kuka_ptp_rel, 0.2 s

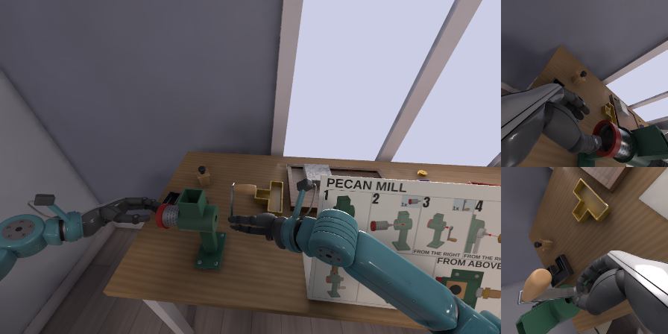R joints 49 23 -59 118 44 -59 152, 444 96 153, 5 100 -6, 46 -7 -89, 15, tips 14 33 123, 24 64 125, 3 62 124. L joints -17 54 20 110 118 -44 37, 440 318 141, 15 -98 -11, -90 -19 40, 43, tips 16 -18 125, 22 -76 126, 4 -76 125. Torso joints 251. Base. Head 10 39. Camera 176 15 537, 77 13 -62, 17 -99 0

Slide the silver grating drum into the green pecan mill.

R: GRIP(0.1)
L: PTP_REL {A1 2.06, A2 -3.18, A3 -1.20, A4 -0.83, A5 3.03, A6 -2.93, A7 -3.52}
L: GRIP(38.3)
L: SET_thumb({thumb_x 0.0, thumb_y -3.9, thumb_z -0.5})
L: SET_index({index_x -0.5, index_y 2.1, index_z -0.5})
L: SET_middle({middle_x 0.0, middle_y 1.7, middle_z 0.0})
